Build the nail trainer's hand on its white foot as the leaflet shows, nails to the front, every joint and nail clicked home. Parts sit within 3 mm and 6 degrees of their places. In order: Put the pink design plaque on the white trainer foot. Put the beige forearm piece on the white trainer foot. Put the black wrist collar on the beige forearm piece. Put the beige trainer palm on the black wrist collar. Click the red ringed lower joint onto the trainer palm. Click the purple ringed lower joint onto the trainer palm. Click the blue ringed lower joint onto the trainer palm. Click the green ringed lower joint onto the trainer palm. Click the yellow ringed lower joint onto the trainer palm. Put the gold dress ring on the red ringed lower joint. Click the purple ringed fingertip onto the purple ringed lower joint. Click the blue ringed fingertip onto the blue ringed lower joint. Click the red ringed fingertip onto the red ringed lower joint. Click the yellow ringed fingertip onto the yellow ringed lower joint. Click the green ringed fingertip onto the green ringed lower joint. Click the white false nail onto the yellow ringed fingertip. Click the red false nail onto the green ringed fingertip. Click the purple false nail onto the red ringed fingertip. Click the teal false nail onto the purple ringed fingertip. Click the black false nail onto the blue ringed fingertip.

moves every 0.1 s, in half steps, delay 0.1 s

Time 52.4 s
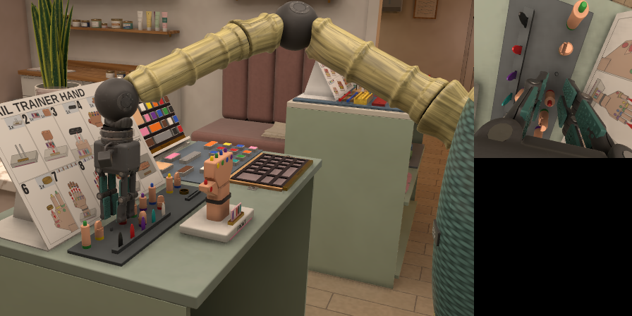C518 R437608497497600492408501539027e533516568

hold
R501498498499502502473
Re501504506
R500498500500500500500
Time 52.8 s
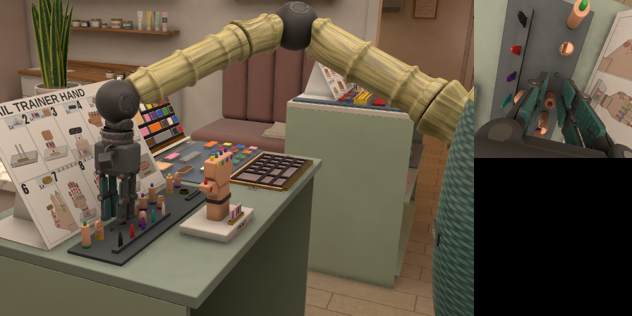C518 R437608497496600492408500540017e533516568

hold
hold
R501500498
hold
hold
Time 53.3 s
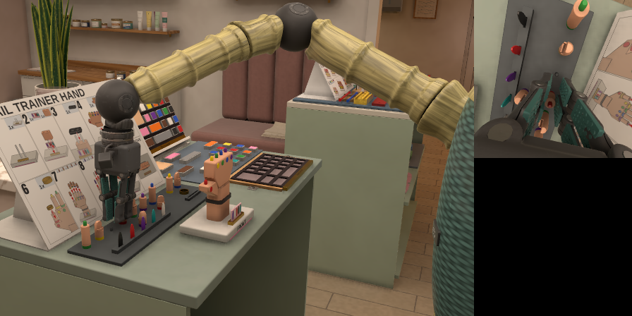C518 R437608497497600492408500540016e533517568

hold
R500480500
R503458500
R518434494e522468505
R538424487e533460510
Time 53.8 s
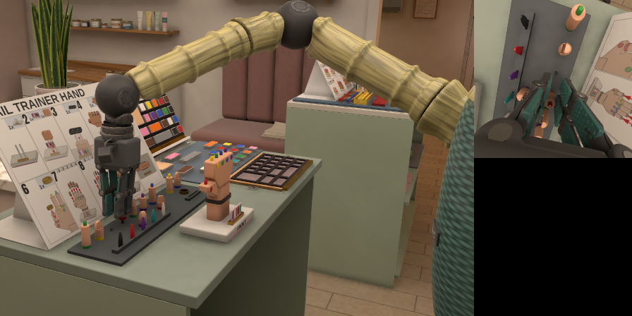C518 R437604497497600492408500540016e534515568

R563430481e540454517
R583442476e547452522
R590448474e549452521
R591450472e549456519
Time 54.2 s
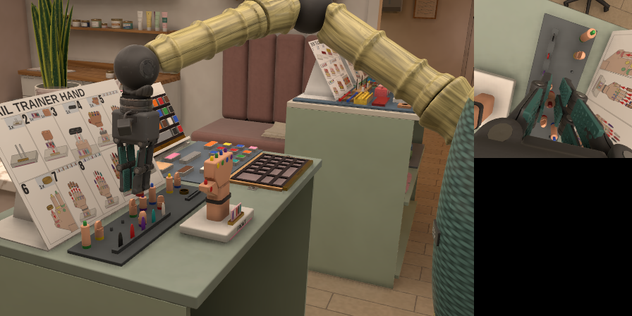C518 R449589493496600492408499540016e543505572

R592450474e550458517
R591450475e549460516
R585454476e546466513
R574464477e538472510
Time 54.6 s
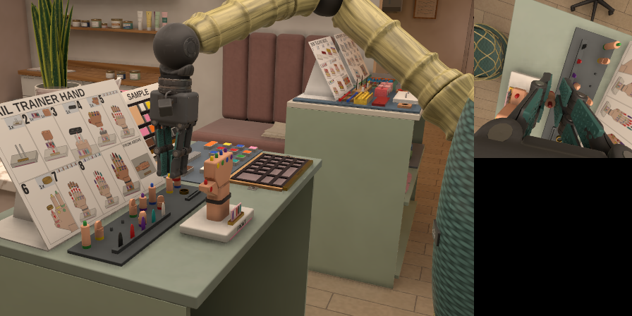C518 R469578487496600492408499540016e554495576

R548492484501502498500e521488506
R522516492e502500504
R507520498500500497500e496506502
R500508500
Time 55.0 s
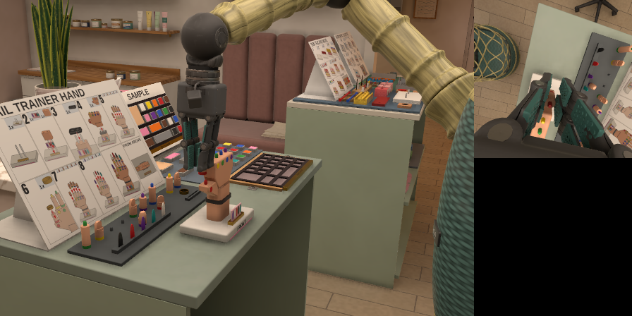C518 R480576484496600492409499541016e559491577

hold
hold
R502502504
R504502511
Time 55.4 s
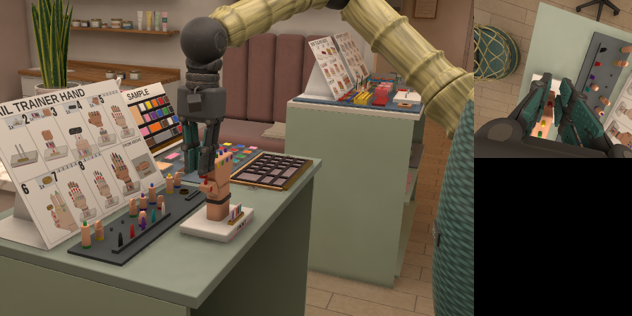C518 R480577484497600492409500541016e559492577

R507502513
R507502511498502499500
R503506505
R500510500
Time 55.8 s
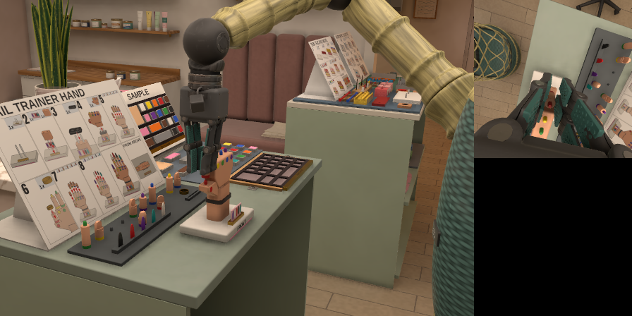C518 R482577486497600492409501541016e561492579

R498512499
R498510499503500500500
R501508498
R500508497504500498500
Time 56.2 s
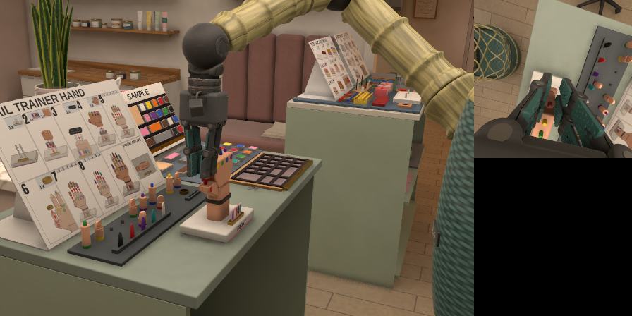C518 R481579487497600492409501541016e560493579

R500508497504500498500
R500508497504500498500
R500508497505500497500
R500508500505500497500
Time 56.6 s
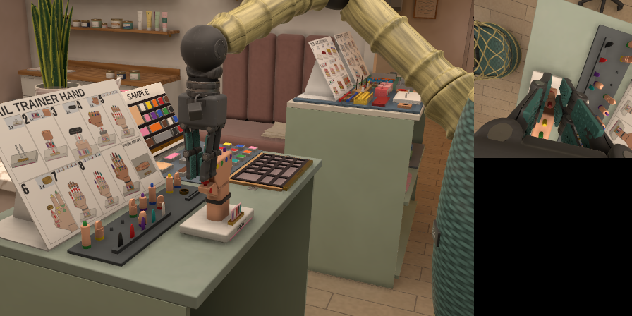C518 R481580486498600494409501541016e559492577

R498508499507500498500
R500508500507500498500
R500508500
hold
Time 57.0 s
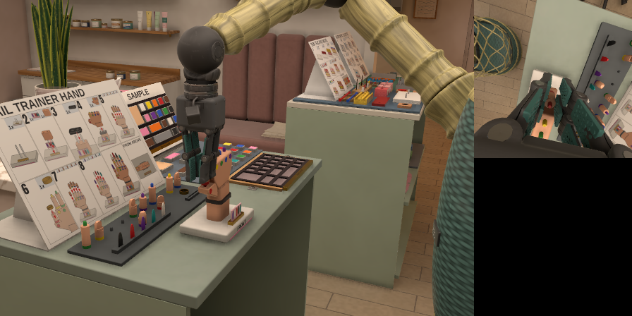C518 R481581485500600499409500541016e557490574

hold
R502510501
R502516501
R500518503
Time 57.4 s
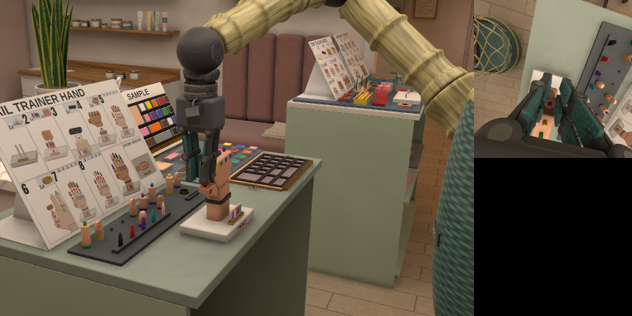C518 R481581485500600499409500541016e557490573

R500518503e492514507
Re494512508
R500512503
hold
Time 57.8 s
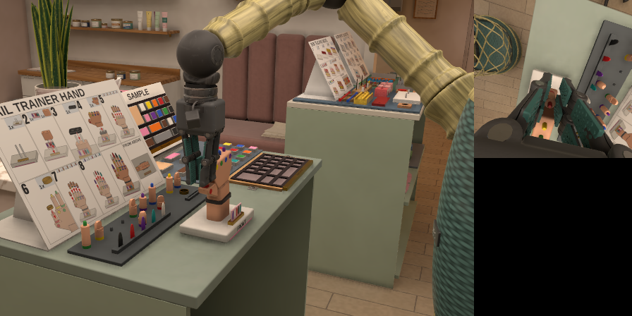C518 R481582485500600499409500541016e556491574

hold
R500506503497500500500
R500500503
R502498504494500501500
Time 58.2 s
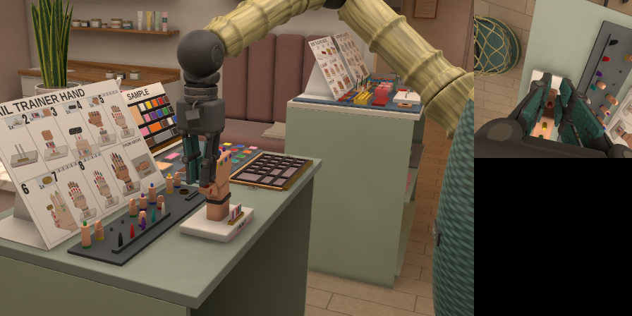C518 R481582485500600499409500541016e556492574

R502498504493500502500
R502498504492500504500
R502496504493500502500
R502496504495500503500
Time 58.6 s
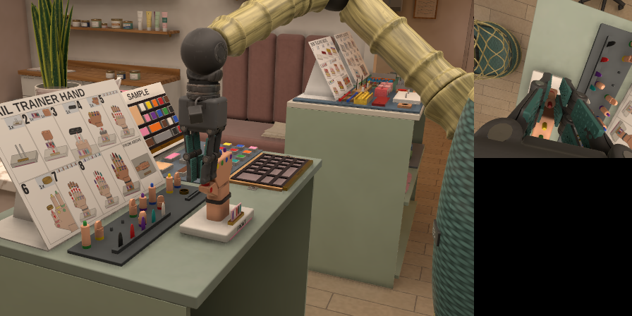C518 R481582486498600494409501541016e558493578

R502496504495500503500
R502494504493500502500
R502492504493500502500
hold
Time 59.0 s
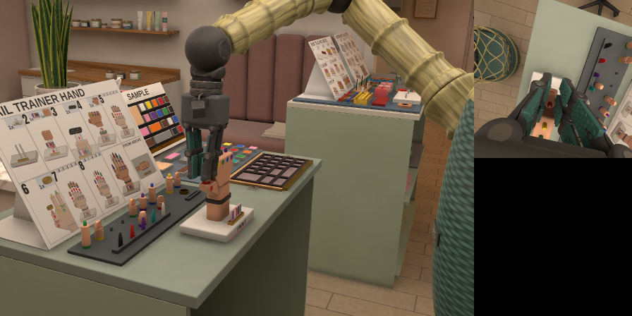C518 R482580487496599489409501541016e561494581

hold
hold
R500504497504500498500
R498510496508500496511
